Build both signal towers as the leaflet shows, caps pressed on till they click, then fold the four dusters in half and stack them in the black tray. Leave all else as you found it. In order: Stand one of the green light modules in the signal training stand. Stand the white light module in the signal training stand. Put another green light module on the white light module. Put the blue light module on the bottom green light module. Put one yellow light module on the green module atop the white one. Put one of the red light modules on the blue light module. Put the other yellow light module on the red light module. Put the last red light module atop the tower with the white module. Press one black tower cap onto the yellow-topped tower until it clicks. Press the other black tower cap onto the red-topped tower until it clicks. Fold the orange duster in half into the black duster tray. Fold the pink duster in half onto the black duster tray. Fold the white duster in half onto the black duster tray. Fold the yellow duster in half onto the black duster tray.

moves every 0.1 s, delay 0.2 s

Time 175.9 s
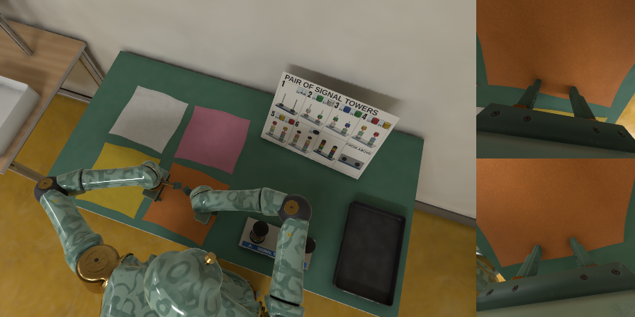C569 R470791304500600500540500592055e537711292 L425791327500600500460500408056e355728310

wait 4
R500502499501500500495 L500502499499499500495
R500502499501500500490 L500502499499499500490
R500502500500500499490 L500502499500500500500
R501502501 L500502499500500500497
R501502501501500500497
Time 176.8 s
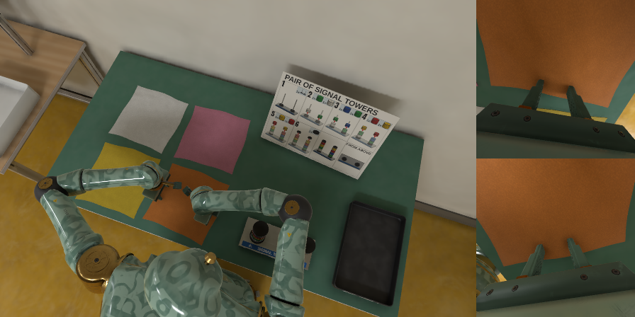C569 R470791304499600500540501592046e538711292 L425791327500600500461500408046e355728310

hold
hold
R501502502501500499494 L500502500499500500493
hold
L500502500500500500497
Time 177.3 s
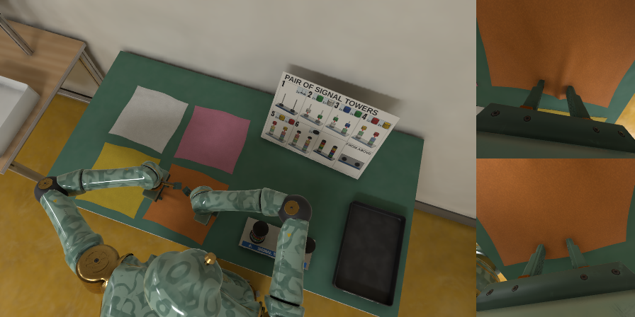C569 R469791304499600499540501592042e538711292 L425791327500600501461500408044e355728310

hold
L500502499
R502502502501501500493 L500502499499500500495
hold
L500502500500500500497
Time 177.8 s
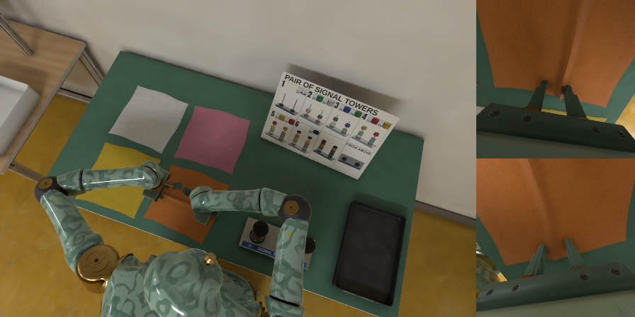C569 R469791304499600499540501592036e537711292 L425791327499600501461500408035e355728310

hold
hold
hold
R501502502501500499493 L500502499499500500495
hold
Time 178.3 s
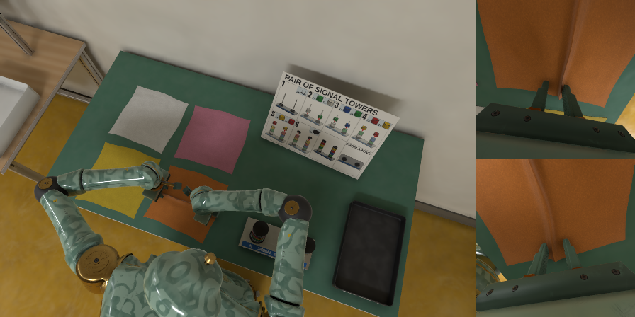C569 R470791304499600499541501591030e538711292 L425791327500600501461500408028e355728310

hold
R502502502501500500497
hold
hold
R501502501501500499495 L500502499500500500492
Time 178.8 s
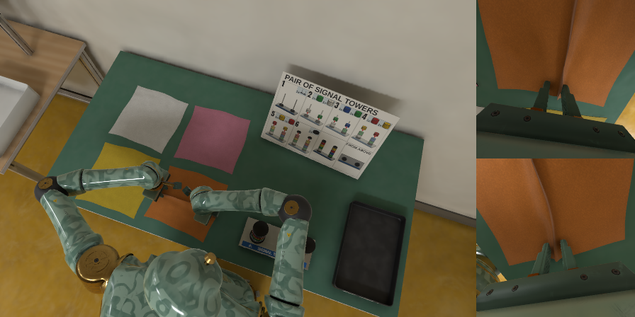C569 R470791304499600500541501591021e538711292 L425791327500600500461500408023e355728310

hold
R501502501500500499497
hold
R502502502501500500500 L500502499499501500500
R502502502501500500496 L500502499499501500493
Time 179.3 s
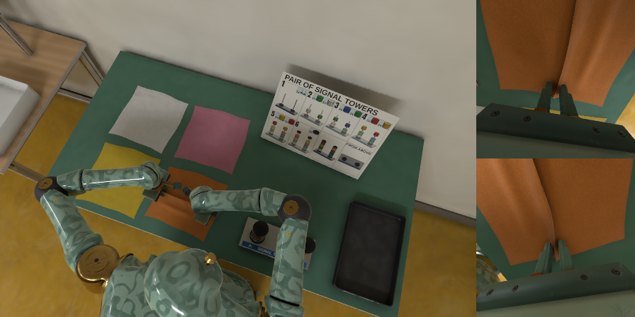C569 R469792304500600499540501591014e537711292 L426791327500600501461501408016e355728310

L500502499499500500500
R501502501501500499497 L499503499
hold
R501502501500500500505
hold
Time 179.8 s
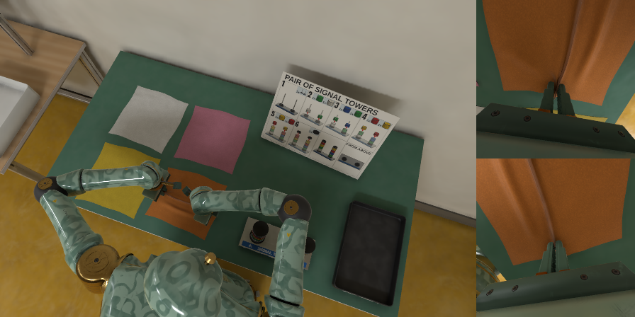C569 R470792304500600500540500591004e537711292 L426791327500600500461501408009e355728310

hold
R501502500500500500495 L499503499500500500495
hold
L499503498499500501500
hold
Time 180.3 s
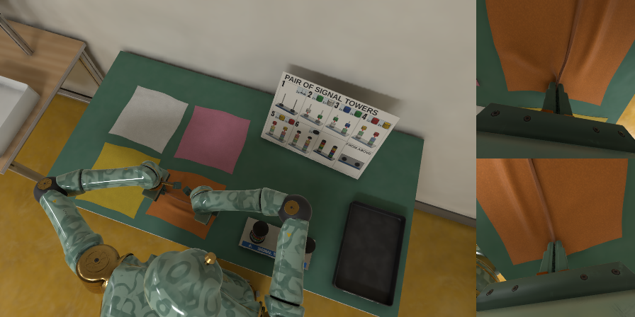C569 R470792304499600500540501591002e538711292 L426791327501600501461501408004e355728310

hold
L499503498499500500490
hold
hold
R501497500 L499499498
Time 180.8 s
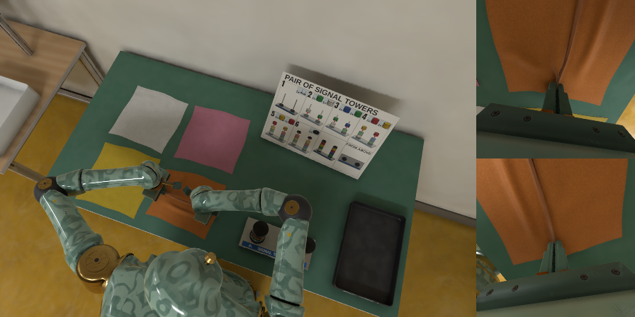C569 R470792304499600500540501592002e538711292 L426791327501600501461501408003e355728310

R501493500501500499500 L499494498
R500487500 L500487499
R499482499 L500482499500501501500
R500478500 L500479500
R500477500 L500478500
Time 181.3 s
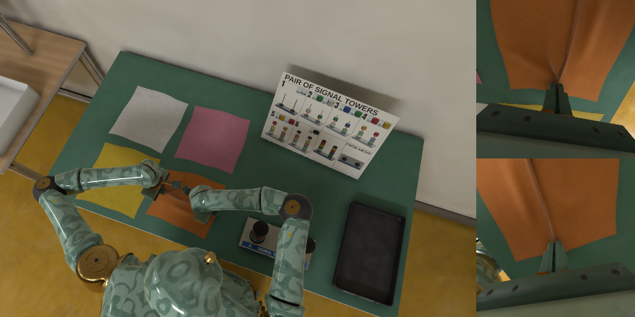C569 R470787304500600501540499591002e538708292 L425787326500600500461500408003e355727310

R500476499 L500476500
R500476499500501499500 L500476499499501500500
R500476499 L500477499
R499476499 L500477500
R500477500 L500477500
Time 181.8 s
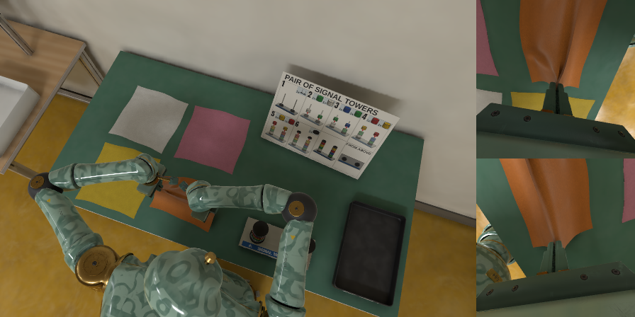C569 R470774304501600501541499591002e538699290 L425774326500600499459499409003e354721311

R500476500 L500477500
R500476499 L500477500
R499477499 L500477500
R499479500 L501479499
R500482500 L501482499
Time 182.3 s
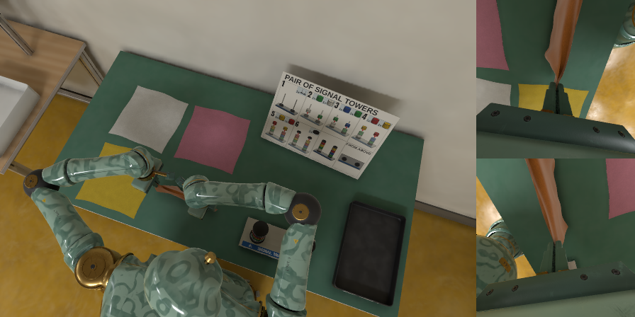C569 R470761304501600501541499591002e539690288 L425761327500600499459499409003e355715312

R500486499 L500486500
R500491499 L500491500
R500495500 L500495500
hold
hold
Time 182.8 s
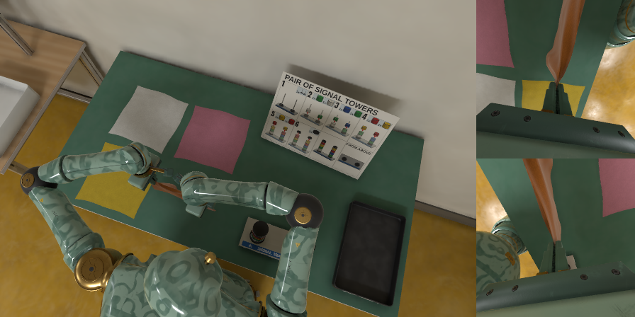C569 R470754304501600501541499591002e539684286 L426753326500600499459499409003e355711312

R500500499
hold
L500500499
hold
hold
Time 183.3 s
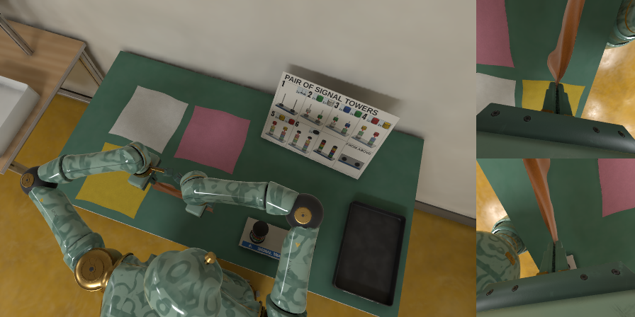C569 R470753305501600501541499591002e538684286 L426753327500600499459499409003e356711312

hold
hold
hold
hold
hold
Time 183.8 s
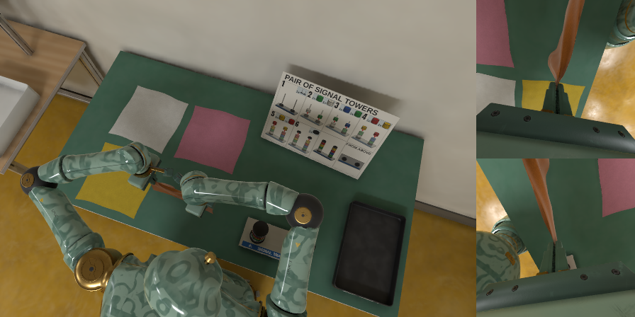C569 R470754305501600501541499591002e539684286 L426753326500600499459499409003e356711312

hold
hold
hold
hold
hold
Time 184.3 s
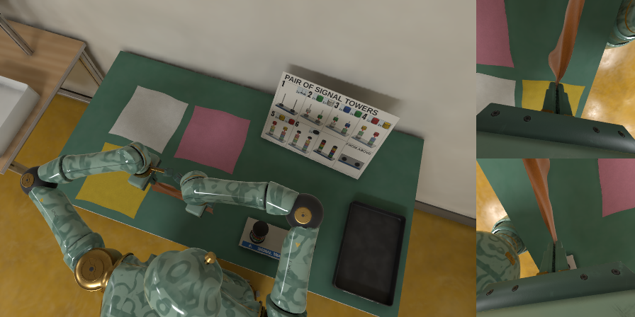C569 R470754305501600501541499591002e539684286 L426753326500600499459499409003e355711312

hold
hold
R500499501500502500500 L501499504500502500500
R499499502500504500500 L502499509501504500500
R498499504500506501500 L503499514501506500500
R498499506500507501500 L505498518501507500500
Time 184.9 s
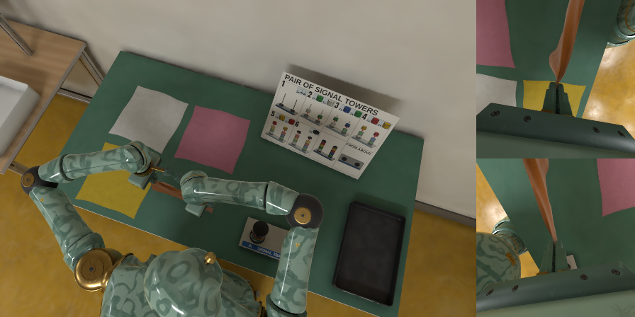C569 R470753305501600501543499590002e538684286 L426753328500600499457499410003e356711312

R498498507500509500500 L506498522500509500500
R498498507500510500500 L507498524500510500500
R497498508500511501500 L507498524501510500500
R496498508500511501500 L507498524502511500500
R496497508500510500500 L508497524501511500500
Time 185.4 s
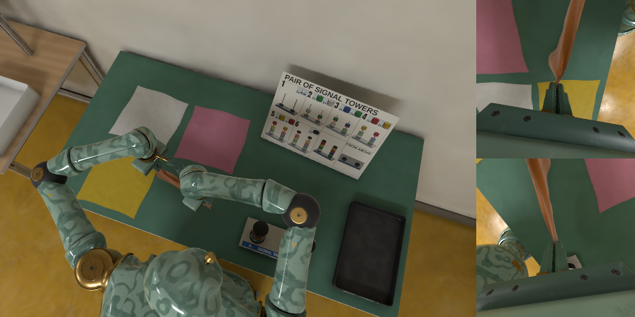C569 R468753309500600500557500582002e536683286 L429752339499600499443499418003e361712317

R496498509500510500500 L508497524501510499500
R496498509501511500500 L508498523501511499500
R495497509501511500500 L509498523501511500500
R495497509500510500500 L509498522501511500500
R495498510500510501500 L509498522501511500500e518507509
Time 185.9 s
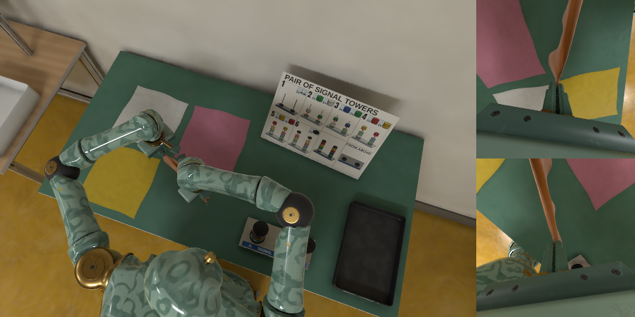C569 R466752314500600500573500568002e532682286 L433751353500600499427500431003e369714322

R494498510500511501500 L509498522501510500500
R494498510500511500500 L510498521501510500500
R494498509501510500500 L509497519501510500500
R496498508501508500500 L507498516501509500500
R497498506500506500500 L506499512501506500500
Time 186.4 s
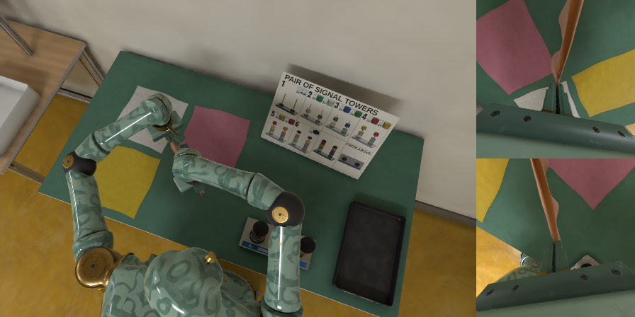C569 R462751320500600500585500552002e526681286 L439750365500600499415500448003e379716327

R498499504500504500500e497504502 L504499508501504500500
Re500504502
L500499501
R500499499
hold
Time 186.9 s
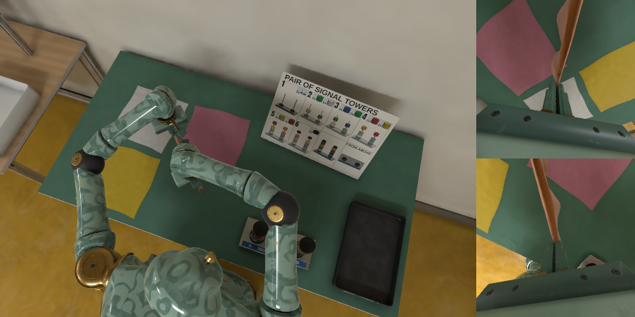C569 R461751323500600500589500545002e524682287 L441750370500600500411500455003e385717329

hold
B501498496
B503493488
B505486478
B507479466
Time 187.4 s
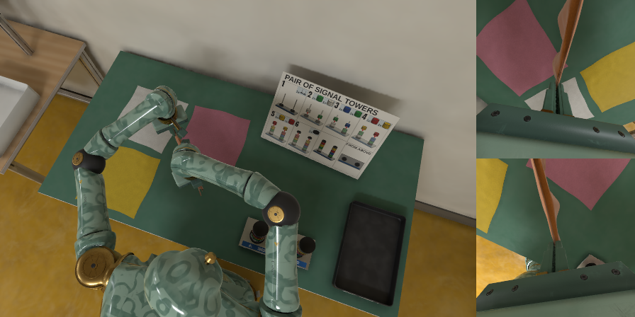C569 R462750323500600500590500544002e525682287 L443750370500600500410500456003e386717329

B510473455
B512467447
R501500499 B513461439
B513457432
B514455428
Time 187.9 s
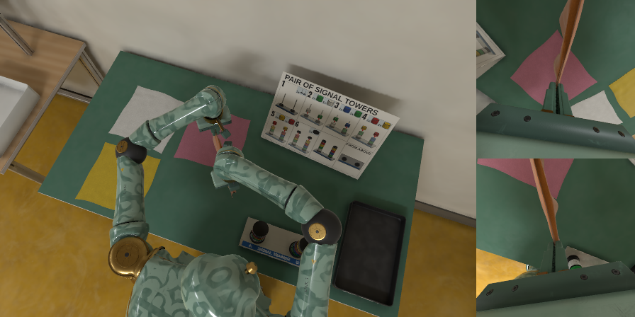C569 R496751320500600500596500529002e548682276 L484750370500600500404500471003e417717338

B515452424
B515451423
B515452425
B515454427
B514457431
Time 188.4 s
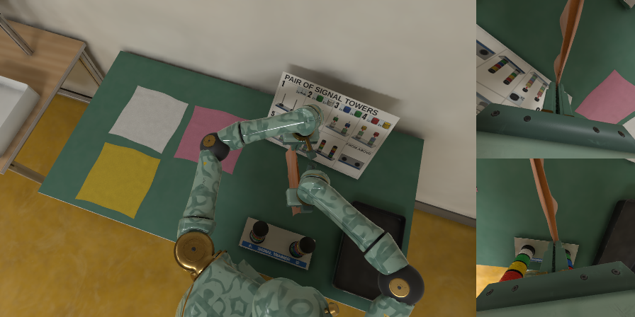C569 R552751302499600500600501501002e588682246 L555750353500600500400500499003e480717342

B513460437
B511465445
B510471453
B508477462
B506484474
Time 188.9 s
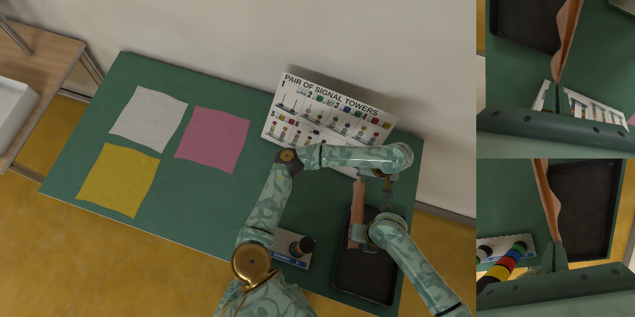C569 R594751275500600501597501477002e617682209 L609750323500600500403500523003e536716330

B504490485
hold
hold
hold
hold
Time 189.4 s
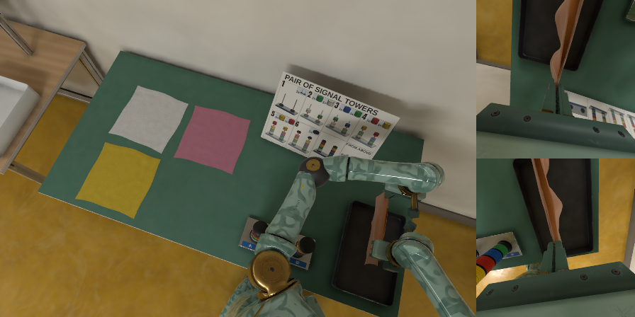C569 R605751265500600501595501470002e624682195 L623750313500600500405500530003e554716322

hold
hold
L499499500
hold
hold
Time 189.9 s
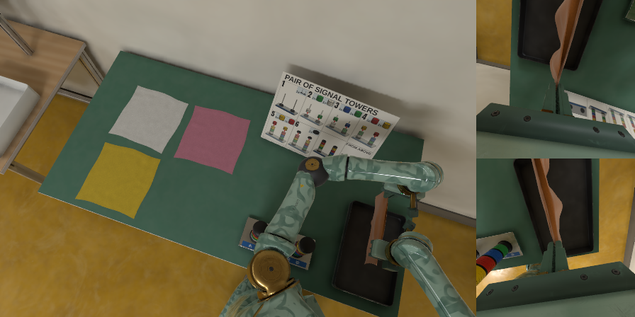C569 R604751265500600500595500470002e624682196 L623750313500600500405500530003e554717323

hold
hold
hold
hold
hold
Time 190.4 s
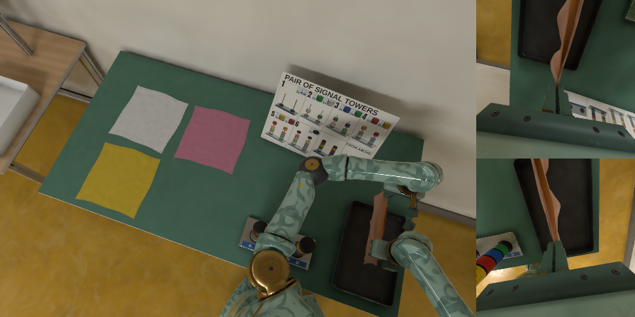C569 R604751265500600500595500470002e624682196 L623750313500600500405500530003e554717323

hold
hold
hold
hold
hold
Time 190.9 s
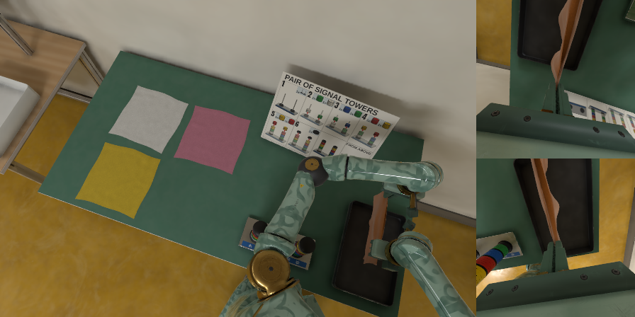C569 R604751265500600500595500470002e624682196 L623750313500600500405500530003e554717323

hold
hold
hold
hold
hold
